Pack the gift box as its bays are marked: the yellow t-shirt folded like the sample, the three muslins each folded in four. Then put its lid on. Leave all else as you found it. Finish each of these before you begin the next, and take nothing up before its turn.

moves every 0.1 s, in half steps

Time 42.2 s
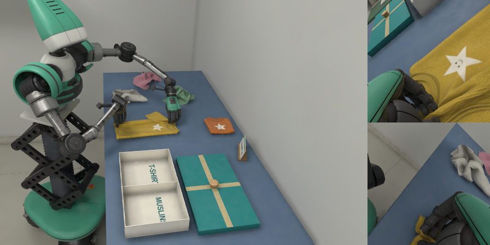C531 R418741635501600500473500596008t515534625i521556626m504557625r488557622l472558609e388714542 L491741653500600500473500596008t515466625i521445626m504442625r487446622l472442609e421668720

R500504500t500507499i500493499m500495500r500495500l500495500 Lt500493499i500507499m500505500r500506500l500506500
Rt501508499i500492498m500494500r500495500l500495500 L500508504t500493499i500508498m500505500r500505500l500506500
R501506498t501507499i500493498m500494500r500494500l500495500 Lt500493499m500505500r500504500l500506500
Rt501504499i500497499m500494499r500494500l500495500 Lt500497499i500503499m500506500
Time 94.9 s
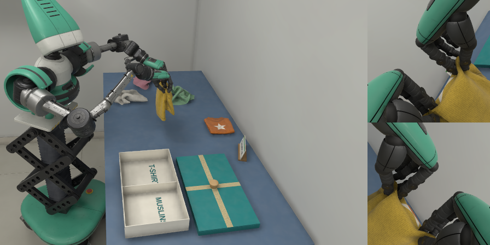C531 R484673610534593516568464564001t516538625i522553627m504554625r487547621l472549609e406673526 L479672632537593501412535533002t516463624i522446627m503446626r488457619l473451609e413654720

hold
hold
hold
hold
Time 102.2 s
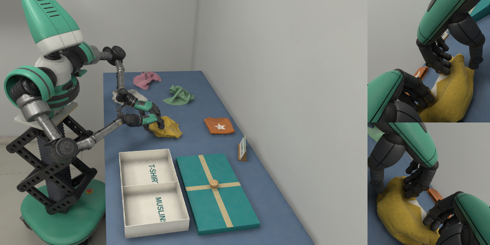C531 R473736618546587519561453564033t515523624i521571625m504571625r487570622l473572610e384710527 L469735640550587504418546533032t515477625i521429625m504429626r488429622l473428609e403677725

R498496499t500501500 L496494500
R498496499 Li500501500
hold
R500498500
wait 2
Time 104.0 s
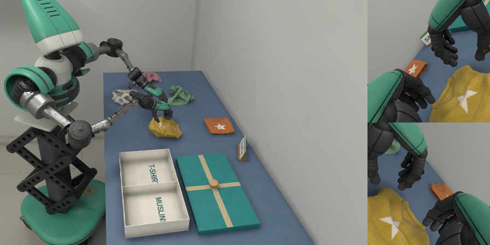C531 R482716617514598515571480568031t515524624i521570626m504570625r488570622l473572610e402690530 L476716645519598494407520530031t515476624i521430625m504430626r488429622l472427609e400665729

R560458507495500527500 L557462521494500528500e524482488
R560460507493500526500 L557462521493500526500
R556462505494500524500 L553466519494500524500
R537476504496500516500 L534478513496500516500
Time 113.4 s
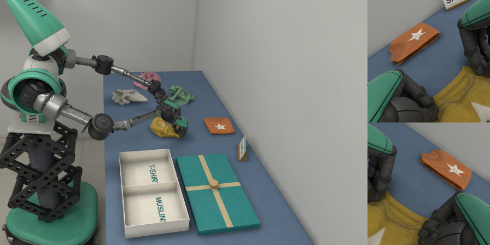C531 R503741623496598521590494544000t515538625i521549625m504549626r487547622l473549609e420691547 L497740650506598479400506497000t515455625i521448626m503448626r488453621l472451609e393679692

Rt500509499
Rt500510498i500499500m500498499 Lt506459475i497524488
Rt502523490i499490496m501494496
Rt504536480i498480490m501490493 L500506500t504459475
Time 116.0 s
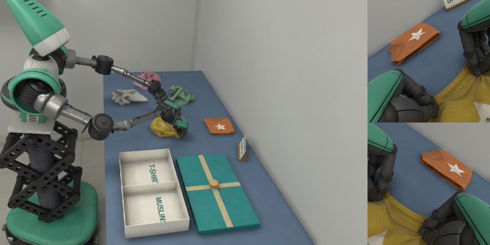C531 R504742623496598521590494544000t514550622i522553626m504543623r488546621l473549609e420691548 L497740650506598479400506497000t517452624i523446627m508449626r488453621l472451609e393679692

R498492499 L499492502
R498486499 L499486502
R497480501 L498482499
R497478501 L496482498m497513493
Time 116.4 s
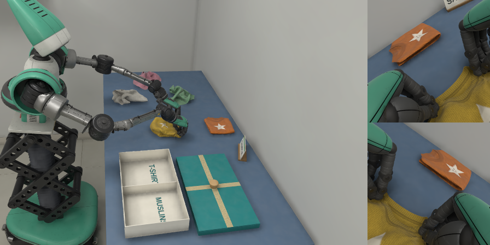C531 R503740623496598521590495544000t514550622i522553626m504543624r488547622l473549609e420691546 L497739651506598479400505497000t517451624i523445627m508449626r488453621l472451609e392678693

R497480501 L498480499
R498480499 L497482501
R497482501 L498484499
R498488499 L497490501
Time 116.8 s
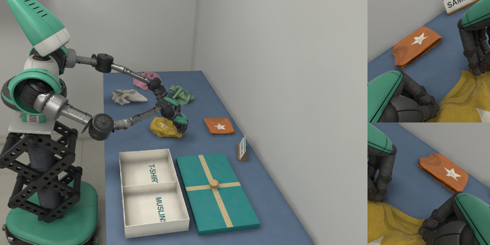C531 R503735623496598521590494544000t514550622i522553626m504543623r488547622l473549609e420690545 L496735650506598480400505497000t516451624i523446627m507450626r488453621l472451609e392677694

L500494500
Rt501493502i499497499m500507502r500504500l500504500
hold
hold
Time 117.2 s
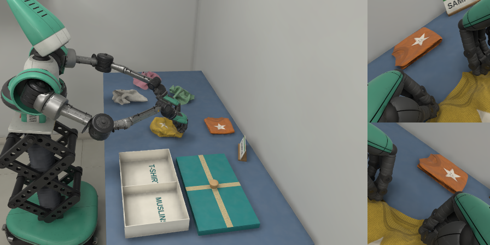C531 R503735623496598521590495544000t515546623i522554627m504545623r488550621l473551609e420690545 L496734650506598479400505497000t516451624i523446627m507450626r488453621l472451609e392677694

Rt500509496i499490496m500502500
Rm500501500
Rt500507497i500494498m500503501r500502500l500502501 Lt505465479i496522489m498511493r500498501l500498500
Rt500493500i500505500m499510502r499510501l498509501 Lt501488493i498507495m498498497r499488502l498489501
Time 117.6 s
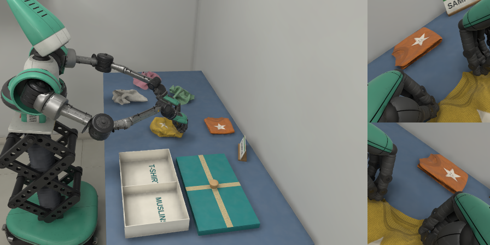C531 R503735623496598521590495544000t515547623i522553626m504547624r488551621l472553609e420690545 L496734650506598479400505497000t515450624i523446626m505450625r488453622l472451609e392677694

Rt499477501i500517501m499521502r500518501l498518501 Lt500517500i499488499m499485500r499479501l499478501
Rt499471502i500520501m499525502r500521500l499520500 Lt502534503i499477501m500478502r499478500l500477500
Rt499477501i500518500m500516500r501514499l501515499 Li499482500m500482501r501486499l501484499
Rt500489500i499509499m501510500r500509499l501509499 Lt500523502i499488500m501486501r501490499l501492499
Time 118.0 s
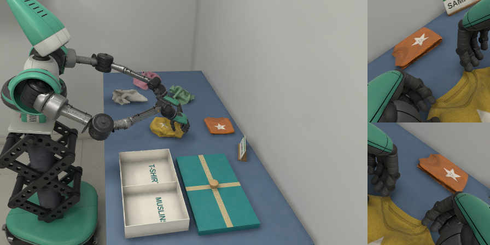C531 R503735623496598521590495544036t514521624i522573627m503571626r488572622l471574610e420690545 L496734650506598479400505497027t515472624i522429626m503432625r487430622l472427610e392677694

Rl502504499 Lm501493500l501496499
Ri499501499l501502500
hold
Rt501501500i500499499 Ll500499500
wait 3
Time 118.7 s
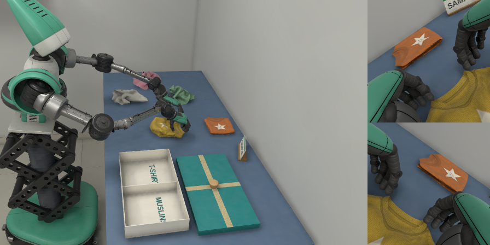C531 R503735623496598521590495544041t515519624i521575625m504575626r487576621l472578609e420690545 L496734650506598479400505497041t515481625i521425625m504425625r488425622l472422609e392677694

hold
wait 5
R500494500498486499500 L499496502503512499500
R503490499496472495500 L499492502505526498500
R504486497494466494500 L498488504507532499500
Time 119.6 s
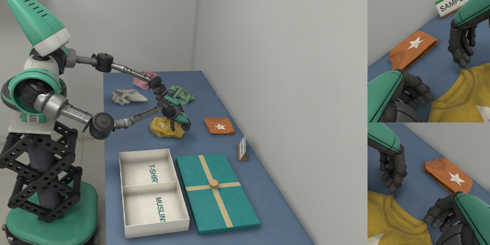C531 R503734623495598519585494552041t515519624i521575625m504575626r487576621l472578609e421689546 L496733651505598481400506505041t515481625i521425625m504425625r488425622l472422609e392677695

R503486499494466494500 L499488502507532499500
R501486498496466495500 L499488502508532498500
R501488498494464494500 L497490501508534498500
R502488496494464494500 L498490504507534499500
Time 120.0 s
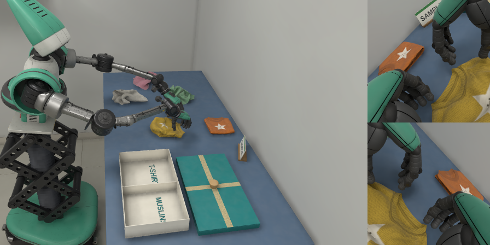C531 R503732622495599514570494571041t515519624i521575625m504575626r487576621l472578609e422686549 L496731651502599486404506528041t515481625i521425625m504425625r488425622l472422609e393676693

R501488498494464494500 L498490504507532499500
R502490496493466496500 L499490502507532499500
R501488498493466496500 L497490501508532498500
R502486496494466494500 L497488501508534498500
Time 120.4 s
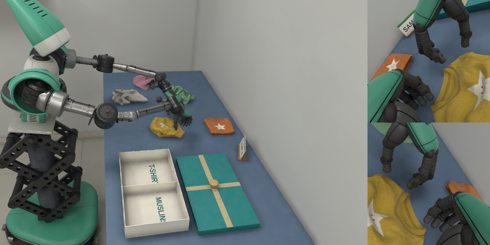C531 R504729622495600507548496588041t515519624i521575625m504575626r487576621l472578609e424681555 L496729652500600491414505551041t515481625i521425625m504425625r488425622l472422609e394676690

R502488496494464494500 L498488504508532498500
R503488499494466494500 L498488504507532499500
R500488500494468494500 L496490503507532499500
R496492498496476495500 L496490503507532499500
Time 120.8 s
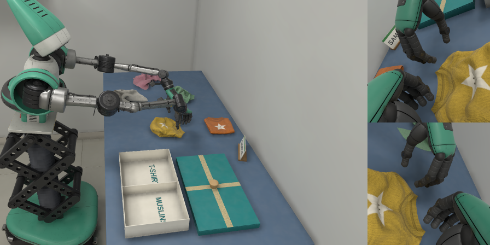C531 R504727621498600503526498597041t515519624i521575625m504575626r487576621l472578609e424672566 L495727653500600496428502570041t515481625i521425625m504425625r488425622l472422609e397675685

L496490503508530498500
L499492502507520499500
hold
hold
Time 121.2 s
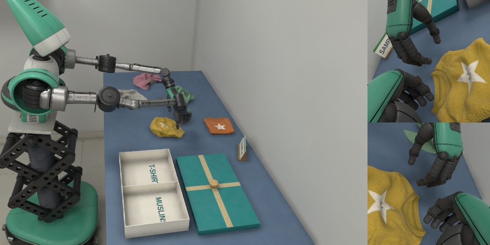C531 R504727621498600502524498597041t515519624i521575625m504575626r487576621l472578609e424669570 L495726653500600500437500578041t515481625i521425625m504425625r488425622l472422609e399673680

L500500500500500500500
hold
L498500499
hold
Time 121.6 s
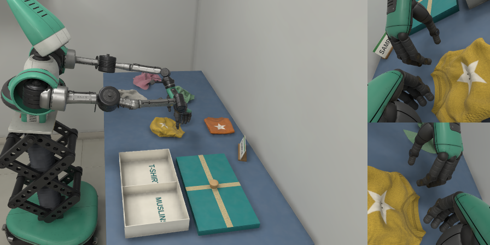C531 R504727621498600502524498597041t515519624i521575625m504575626r487576621l472578609e424669570 L495726653500600500437500578041t515481625i521425625m504425625r488425622l472422609e399673680

hold
hold
B502500500
B508500500
B516500500
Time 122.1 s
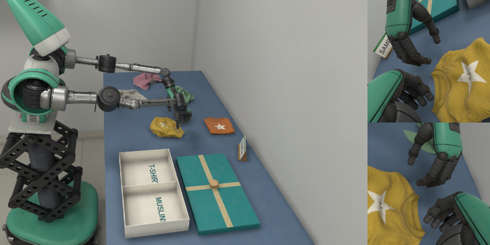C531 R504727621498600502524498597041t515519624i521575625m504575626r487576621l472578609e425669570 L495726653500600500437500578041t515481625i521425625m504425625r488425622l472422609e400673681

B522499500
B524499500
B521500500
B514500500
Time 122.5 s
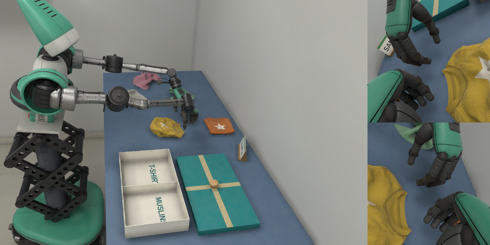C531 R515728623498600502524498597041t515519624i521575625m504575626r487576621l472578609e434669572 L505727655500600500437500577041t515481625i521425625m504425625r488425622l472422609e409673682

hold
hold
hold
hold
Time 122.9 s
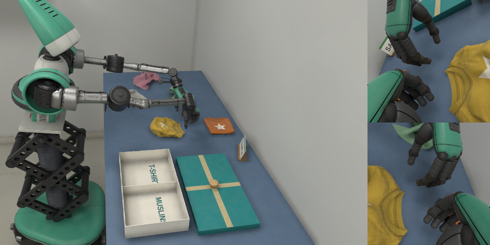C531 R515727623498600502524498597041t515519624i521575625m504575626r487576621l472578609e435669572 L506726655500600500437500578041t515481625i521425625m504425625r488425622l472422609e410673683

hold
R502502501
hold
hold
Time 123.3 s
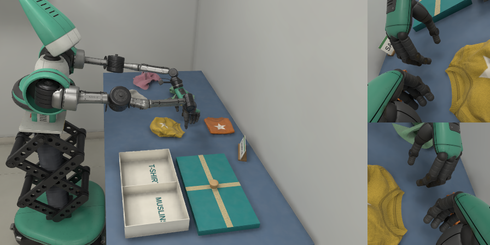C531 R515727623498600502524498597041t515519624i521575625m504575626r487576621l472578609e435669572 L506726655500600500437500578041t515481625i521425625m504425625r488425622l472422609e410673683

hold
hold
R491510500498498499500 L490512497500498500500
R477520501498496499500 L477524492
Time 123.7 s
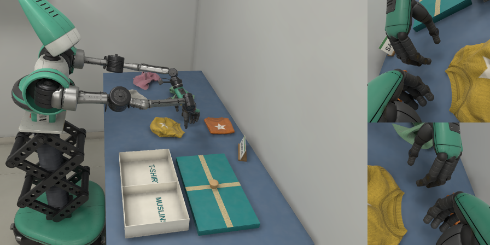C531 R515727623499600502523498597041t515519624i521575625m504575626r487576621l472578609e435671570 L506727655500600500437500577041t515481625i521425625m504425625r488425622l472422609e410673684

R464532499498494499500 L467534489500496500500
R461530502499494497500 L465534488500496500500
R466532500497496496500 L468532492500496500500
R479526500 L480526494
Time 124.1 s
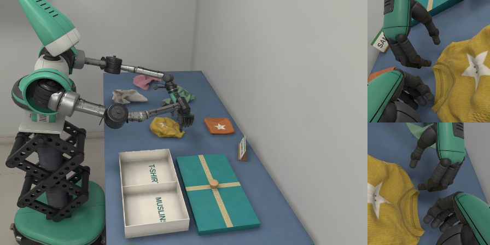C531 R508734623500600500520500598041t515519624i521575625m504575626r487576621l472578609e434683557 L499734653500600501435499576041t515481625i521425625m504425625r488425622l472422609e405679693

R493520501500498500500 L495520497
R500520500 L501518498
R500520500 L500518500
R500520500 L499518502
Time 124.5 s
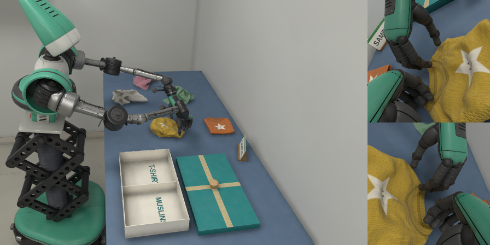C531 R507738623500600500519500598041t515519624i521575625m504575626r487576621l472578609e433685557 L498738653500600500434500575041t515481625i521425625m504425625r488425622l472422609e404681692

R500514500 L499514502
R500508500
hold
hold
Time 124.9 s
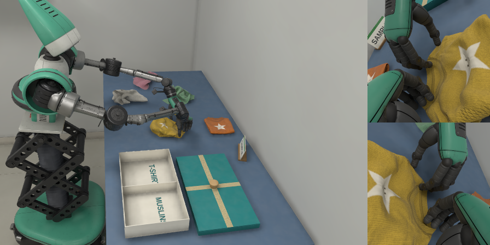C531 R507740623500600500519500598041t515519624i521575625m504575626r487576621l472578609e433686558 L498740653500600500434500576041t515481625i521425625m504425625r488425622l472422609e404682692

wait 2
R498502499 L500502500
R498504499 L500504500
R500506500 L498506499
R500506500 L498506499
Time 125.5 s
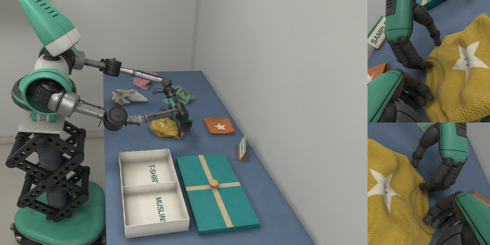C531 R507741623500600500519500598041t515519624i521575625m504575626r487576621l472578609e433686558 L498740653500600500434500575041t515481625i521425625m504425625r488425622l472422609e404682692

R500506500t500500501 L500506500
R500508500 L500506500m500499500
L500508500
hold
hold
